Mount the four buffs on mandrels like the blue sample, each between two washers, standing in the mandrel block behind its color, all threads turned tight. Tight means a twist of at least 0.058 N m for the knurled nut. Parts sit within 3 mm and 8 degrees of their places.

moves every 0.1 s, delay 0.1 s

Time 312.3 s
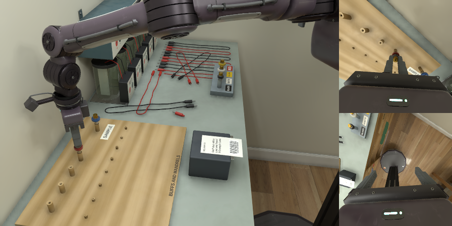C535 R617576493500600500593500536110e687469490 L432635411500600500461500592013e498535389

L502502499
L502502500
L502501500
L501501499
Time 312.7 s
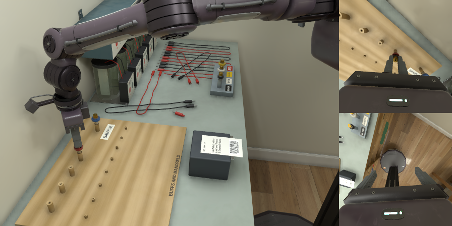C535 R617576493500600500593500536110e687469490 L433636411500600500461500592013e498535389

L501500499
hold
hold
L502501499
L502503499500504500500
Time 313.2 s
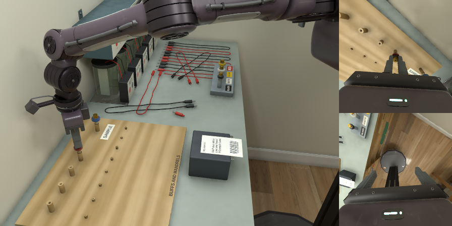C535 R617576493500600500593500536110e687469490 L432637411500600500461500592013e498535389

L502504499500522500500
L502504500500542500500
L502504500500551500500
L502504500500552500500
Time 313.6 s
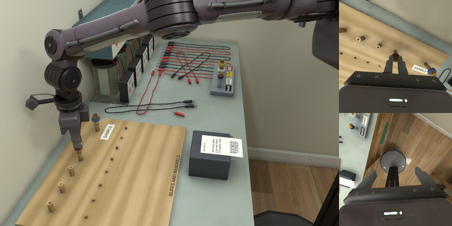C535 R617576493500600500593500536110e686469490 L433637410499600501493499600013e498536390

L502504500500553500500
L502504500499553500500
L502503500499553500500
L502503500500553500500
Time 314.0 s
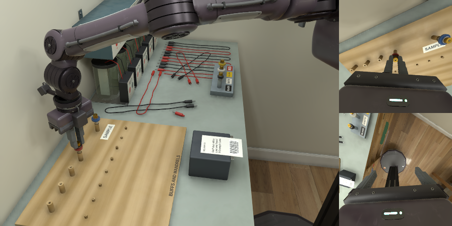C535 R617576493500600500593500536110e686469490 L433637410500600500566500575013e497536390

L502503500500553500500
L502503500500553500500
L502503500500553500500
L502503500500552500500
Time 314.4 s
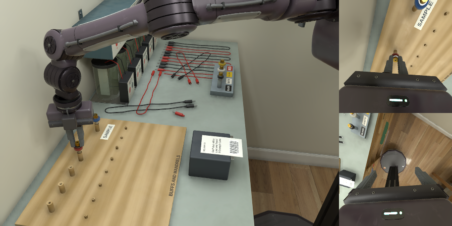C535 R617576493500600500593500536110e686469490 L432637410500600500600500505013e497536390

L502503500500553500500
L502503500500549500500
L502503500500531500500
hold
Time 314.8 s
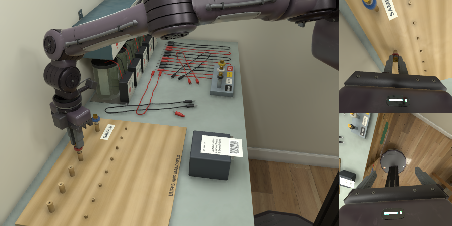C535 R617576493500600500593500536110e686469490 L432637410500600500575500434013e497536390

hold
hold
L502498500
L502493500
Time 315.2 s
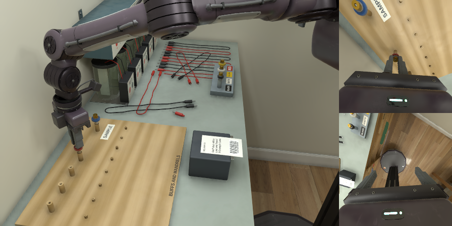C535 R617576493500600500593500536110e686469490 L432637410500600500569500427013e497536390

L502487500
L503482499
L503480499
L503479501
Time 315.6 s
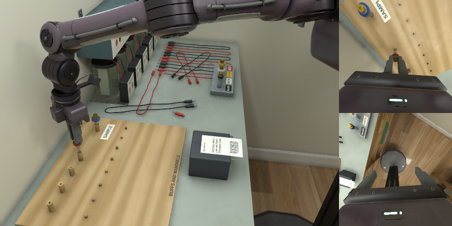C535 R617576493500600500593500536110e687469490 L433631410500600500568500427013e498534388

L508477507500498500500
L515476515500496500500
L526482527500493500500
L535490538500492499500
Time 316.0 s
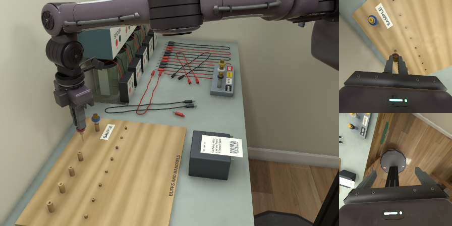C535 R617576493500600500593500536110e687469490 L437622416500600500572500430013e500532384

L539495544500491499500
L540498545500491500500
L540500544500491500500
L540499544500491500500
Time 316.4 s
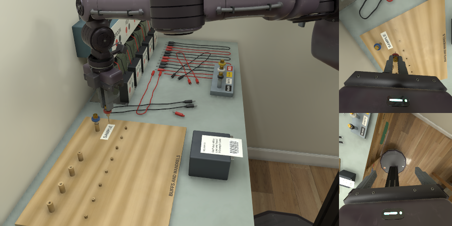C535 R617576493500600500593500536110e687469490 L454620435500600500580500441013e500531382

L540499544500491499500
L541499544500491499500
L541499545501491500500
L540499544500491500500
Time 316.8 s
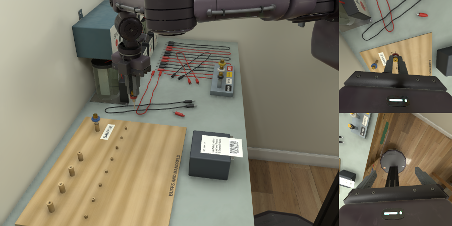C535 R617576493500600500593500536110e687469490 L471620456500600500588499452013e498533389

L540499544500491500500
L540499545500491500500e493508538
L540499545500491500500e495504542
L540498545501491500500e498504543
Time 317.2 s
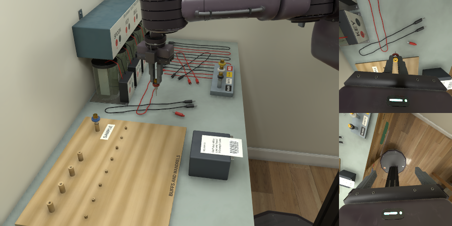C535 R617576493500600500593500536110e687469490 L488620476500600500594500465013e495537403

L540499543501491499500e500501546
L541500543500491499500e503494550
Re498500501 L540498544500491500500e508489553
L540498545500491500500e512484554
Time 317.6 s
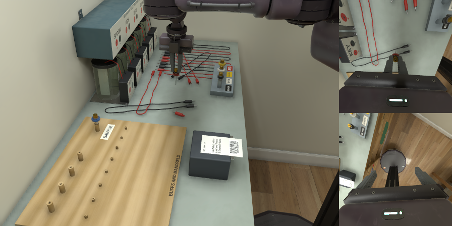C535 R617576493500600500593500536110e687469490 L507620499501600500598499480013e495536429

L540500544500491500500e517479554
L540500544501491500500e524477554
L540499544501491500500e529480552
L539499543500491500500e533493550
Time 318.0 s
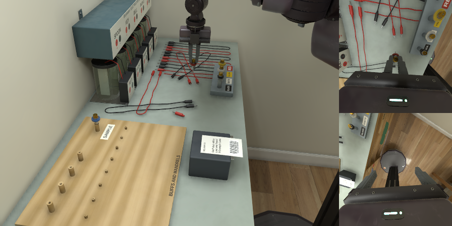C535 R617576493500600500593500536110e686469490 L522621517501600500600499492013e502528447

L540498544500491500500e536503547
L541499544501491500500e540506544
L539500542501491500500
L537500540500492500500
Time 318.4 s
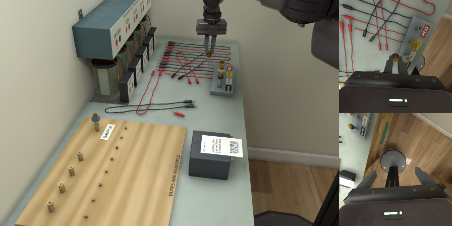C535 R617576493500600500593500536110e686469490 L539621537501600500600499506013e517527467

L533500536500493500500
L528501530501494500500
L521503523501495500500
L516505517501496500500
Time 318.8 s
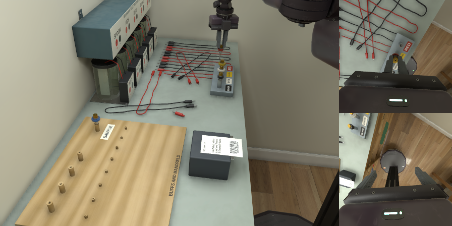C535 R617576493500600500593500536110e686469490 L553621553501600500599499517013e537531481

L510505510501497500500
L505504504
L501502500
hold
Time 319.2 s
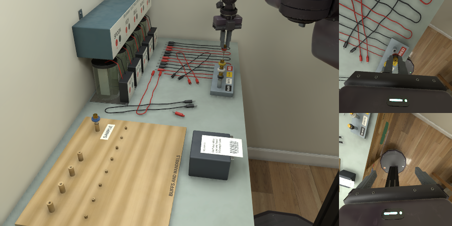C535 R617576493500600500593500536110e686469490 L557624558501600500598499520013e549535485

hold
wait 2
L500499496
L499499495
hold
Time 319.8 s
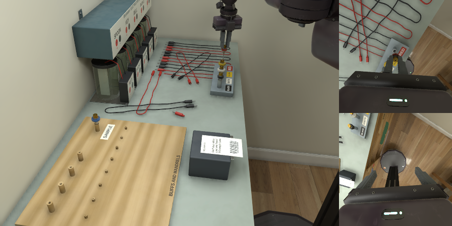C535 R617576493500600500593500536110e686469490 L557624557501600500598499520013e548535485

hold
L500500497
hold
hold
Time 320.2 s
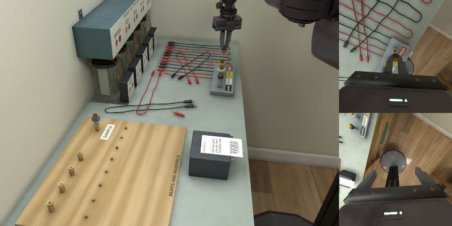C535 R617576493500600500593500536110e686469490 L557624557501600501598499520013e548535485

hold
L499500497500499501500
L499502497
L500504497500500500500
L500504498
